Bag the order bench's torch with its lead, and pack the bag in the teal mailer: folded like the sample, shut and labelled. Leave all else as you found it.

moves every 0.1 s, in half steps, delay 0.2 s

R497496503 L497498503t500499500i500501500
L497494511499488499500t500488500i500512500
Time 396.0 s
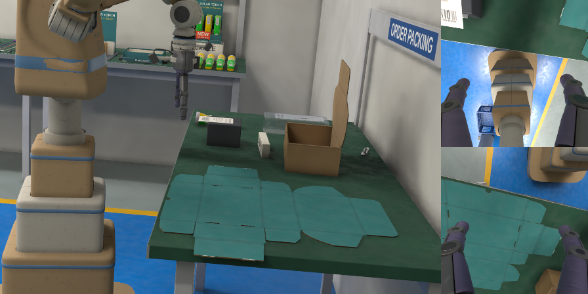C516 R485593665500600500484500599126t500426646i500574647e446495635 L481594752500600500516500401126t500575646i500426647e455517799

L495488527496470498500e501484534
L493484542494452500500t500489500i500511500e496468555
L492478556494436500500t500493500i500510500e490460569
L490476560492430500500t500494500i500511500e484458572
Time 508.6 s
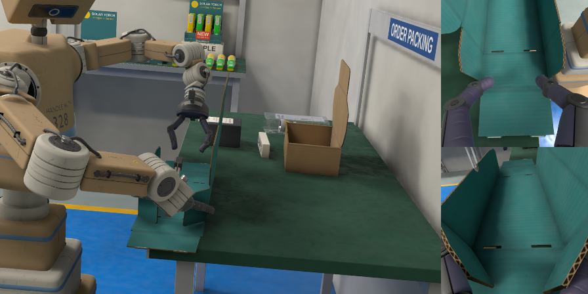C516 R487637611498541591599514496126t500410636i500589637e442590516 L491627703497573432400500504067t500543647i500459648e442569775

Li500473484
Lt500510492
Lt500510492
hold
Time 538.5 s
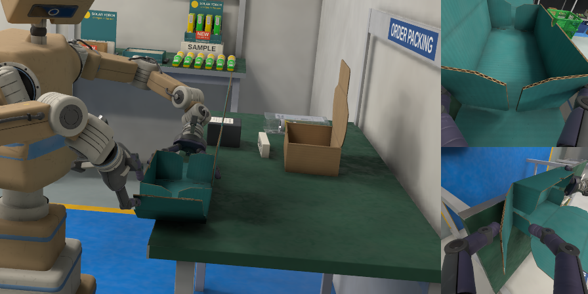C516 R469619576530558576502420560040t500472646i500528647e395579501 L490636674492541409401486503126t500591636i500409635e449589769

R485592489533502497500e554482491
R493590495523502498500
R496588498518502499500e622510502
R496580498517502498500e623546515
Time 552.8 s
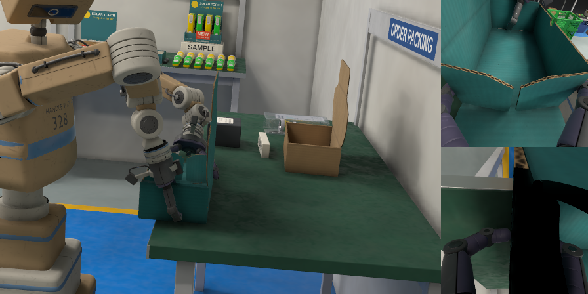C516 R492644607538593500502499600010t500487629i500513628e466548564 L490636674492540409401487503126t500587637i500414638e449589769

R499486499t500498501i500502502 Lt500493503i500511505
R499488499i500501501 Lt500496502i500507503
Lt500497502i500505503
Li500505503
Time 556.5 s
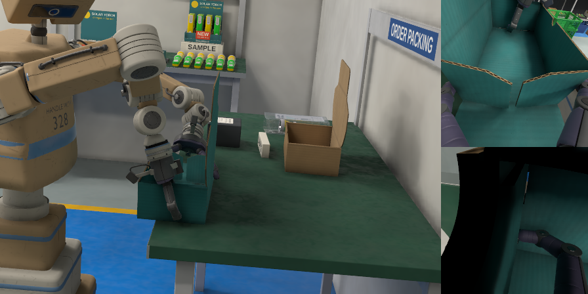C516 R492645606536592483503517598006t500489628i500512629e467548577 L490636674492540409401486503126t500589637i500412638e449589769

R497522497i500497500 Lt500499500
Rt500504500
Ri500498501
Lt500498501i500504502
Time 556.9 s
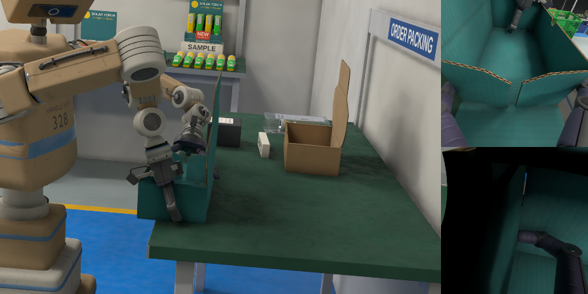C516 R492646606536592483503517599006t500488629i500510627e467549577 L490636674492540409401487503126t500589637i500412637e449589769

Rt500504499 Lt500495503i500508505
Lt500494504i500510506
R496510496
R496500496 Lt500496502i500507503
R496492496503500497500e496490496 Lt500498501i500504502
R496486496509498495500 Li500502501
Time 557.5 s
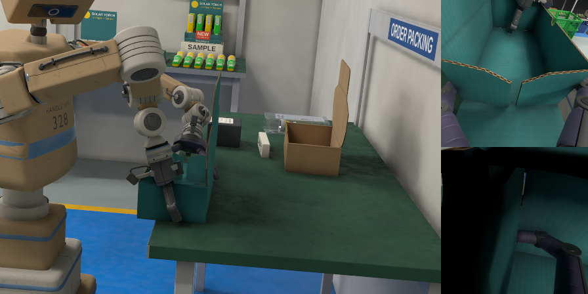C516 R492646606535592483503517599006t500487630i500510627e467549576 L490636674492540409401487503126t500587638i500414639e449589769

R494484497513498493500 Lt500499501i500501501
R494486500513498493500 Li500501500
R496496501 Lt500499500i500501500
R497504500t500506496 Lt500499500i500500499
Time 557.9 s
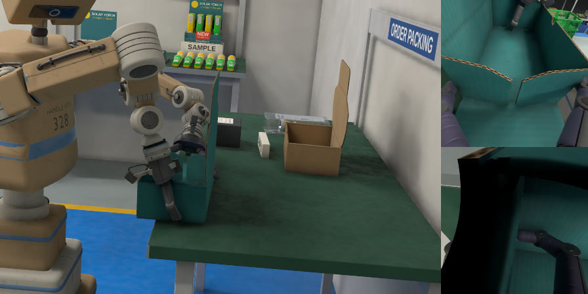C516 R492644606538592488504511599008t500486632i500510629e466547573 L490636674492541409401487503126t500588638i500413638e448589769

R499510499504498499500
R499510499 Li500501501
R497512500 Lt500497502i500505503
R497514500 Lt500494504i500510506
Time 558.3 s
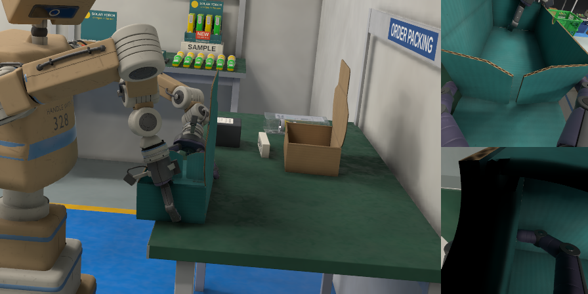C516 R492645606539592490504509599007t500487631i500510629e467547572 L490636674492540409401487503126t500588637i500413638e448589769

Rt500505497 Li500509504
Lt500496502i500504502
R496510498 Lt500497502i500502501
Lt500498501i500499500
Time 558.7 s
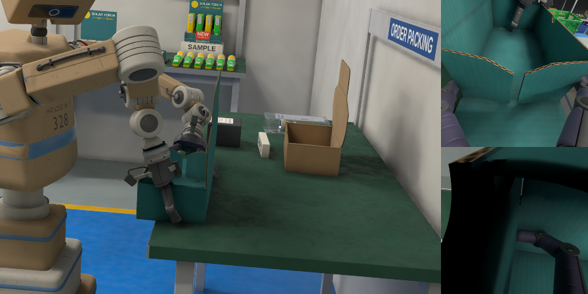C516 R492646606538592490504509599006t500487630i500509628e467548572 L490636674492540409401486503126t500588638i500416639e448589769

R499498499500500500500 Lt500499501
hold
hold
Lt500497502i500503502
hold
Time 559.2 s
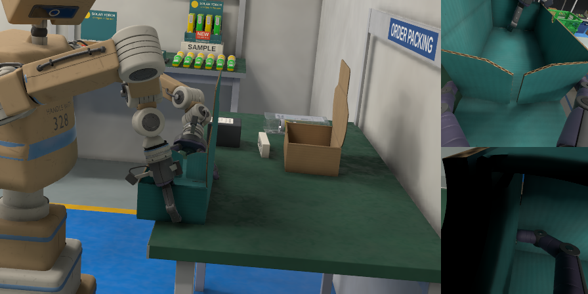C516 R492645606536593489504510599006t500487631i500509629e467548572 L490636674492540409401486503126t500589637i500413639e449589769

R499498499500500500500
hold
hold
hold
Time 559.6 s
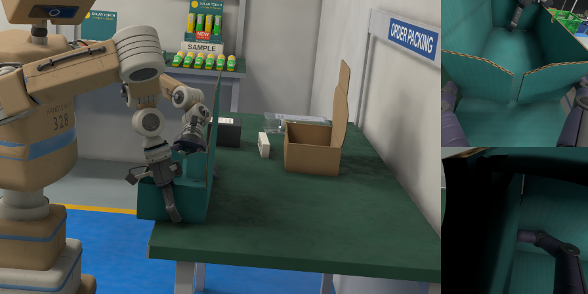C516 R492645606536592488504511599006t500487631i500510629e467548572 L490636674492540409401486503126t500588638i500414639e448589769

Rt500503498i500499499 Lt500498501i500502501
Rt500501500i500499500 Lt500499500i500501500
Rt500499500i500501500 Lt500501499i500499499
Rt500497500i500503500 Lt500503497i500497497
Rt500495500i500506500 Lt500505496i500494496
Rt500490499i500512501 Lt500510492i500489493
R497498497i500510501 Lt500507494
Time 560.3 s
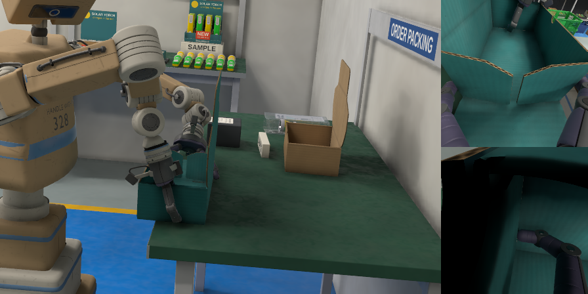C516 R492645606536592489504511599010t500485631i500511629e467548572 L490636674492540409401486503126t500590636i500412638e448589769

Rt500496499
Ri500503501
hold
R497496497
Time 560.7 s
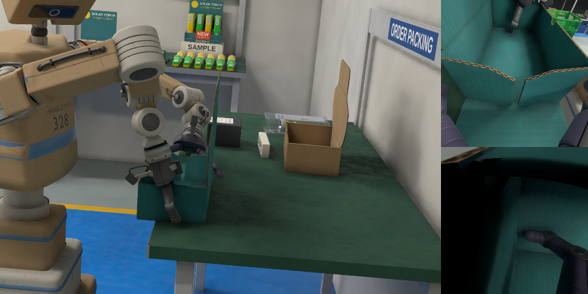C516 R492645606536592489504511599028t500477630i500521630e467548572 L490636674492540409401486503126t500598629i500402632e449589769

R496482498506498495500
R494462500
R497434500
R499414501500498500500e468442486 L499496501
R498412507500494503500e458430490 L498494510503500497500
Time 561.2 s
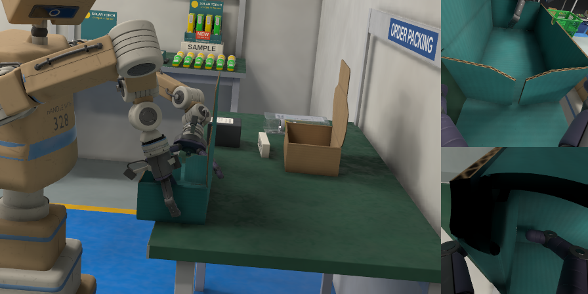C516 R491640606539592491504508600029t500477630i500522631e466545570 L490636674492540409401486503126t500598629i500402632e449589769

R498418518501486510500e459440491 L498490521504502496500
R500448544502468523500 L499484534509502492500
R501482567501450534500 L501478545515502489500
R503508574501444537500 L499468558523502484500
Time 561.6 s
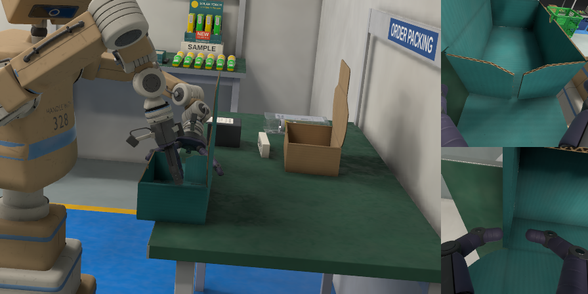C516 R491622610534594495494508600029t500477630i500522631e457532567 L490635678492543410401489503126t500598629i500402632e448588770

R503524568501446534500 L494458568529502479500
R505550544502454520500 L483458567526502463500
R509576522501464507500 L472462561518502446500
R510586507500474500500 L464468552508502435500
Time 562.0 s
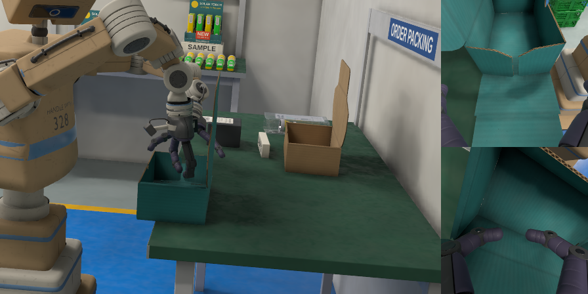C516 R492625625509600504455501589029t500477630i500522631e460535575 L490629692499558419400503503126t500598629i500402631e442579775

R508582506501480499500 L461472546502504431500
R506562503501488499500 L461478541497504432500
R504538499 L463480537496504433500
R510520496 L468482530495504442500
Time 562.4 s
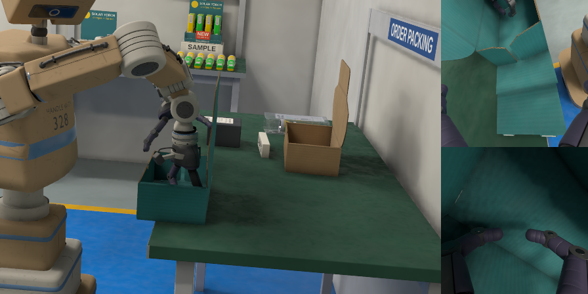C516 R494643628506600505439500579029t500477630i500522631e466547580 L483623703527556422413549506126t500598629i500402631e419576785

R514510498500500497500 L475484523496502455500e429498497
R516508496 L490492512497502476500e466502499
R516506496t500498502 L497496503499502493500e493506498
Rt500498503i500501503
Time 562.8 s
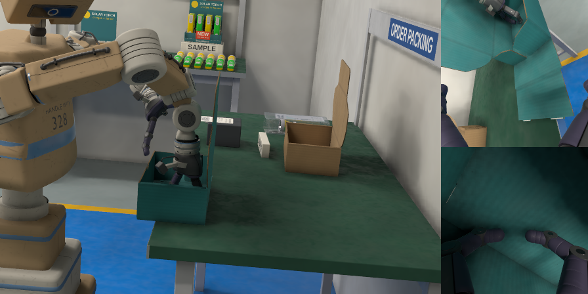C516 R496647628507600505438500579026t500479628i500521628e468551581 L477619709545540420439579505126t500598629i500402631e396575787

Rt500497503
R493506498t500496504i500502504
R485506498
Rt500496504i500503505 L499498499
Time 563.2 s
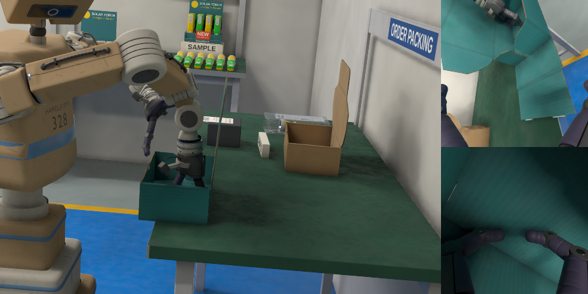C516 R497646628508600505439501579025t500480628i500521629e468551581 L478619710544540420439579506126t500598629i500402631e395576787

R487508495
Rt500497504i500505505
Ri500506504
Ri500507504
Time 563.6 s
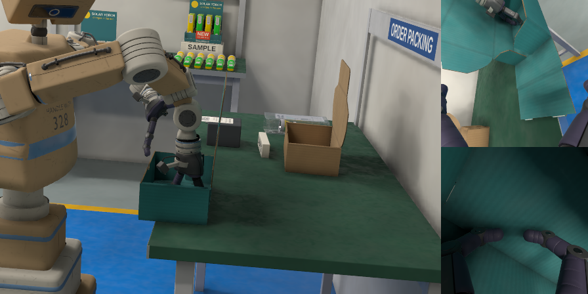C516 R497646628508600505438501579025t500478629i500519630e468550581 L478620710544540420439579506126t500598629i500402631e395576787

hold
Ri500508504 L499496496
Rt500496504
Ri500509505
hold
Ri500510505
hold
Lt500499502i500501501
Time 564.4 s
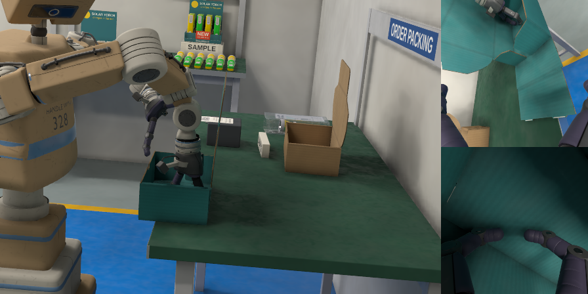C516 R496646628508600505438501579026t500478630i500520630e467550581 L478619709544540420439579506126t500598629i500402631e395576787

R492510497501500501500i500511505 Lt500493506i500507505
Lt500485512i500515511
Lt500480514i500521513
Ri500511505 Lt500483511i500518511
hold
Li500506503
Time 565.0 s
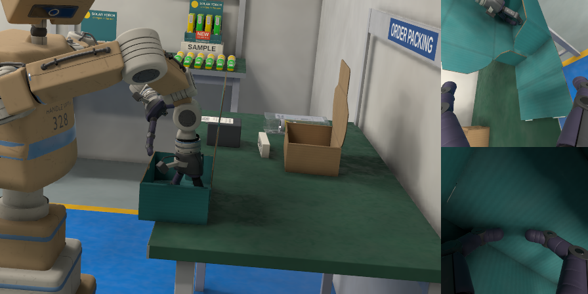C516 R496646628508600506438500579027t500478630i500521630e468550580 L478619709544540420439579506126t500585640i500414640e395576787

hold
Rt500495503
L493504498500502497500t500488500i500512500
L486518499500504489500i500512500
